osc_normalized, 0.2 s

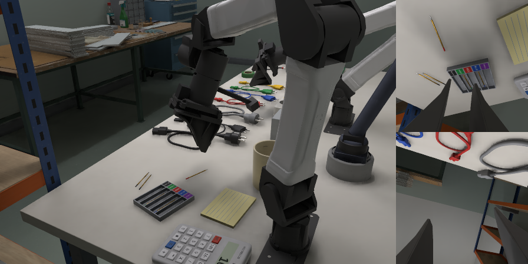R 355 -296 117, 91 5 -42, -25 87 -43, 75. L 285 205 101, 24 30 -92, -70 71 5, 27. Camera -31 778 436, 45 -79 -42, -87 -49 -2

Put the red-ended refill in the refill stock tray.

[0.000, 0.000, 0.000, 0.000, 0.000, 0.000, -1.00, 0.035, -0.095, -0.100, 0.073, -0.089, 0.202, 0.47]
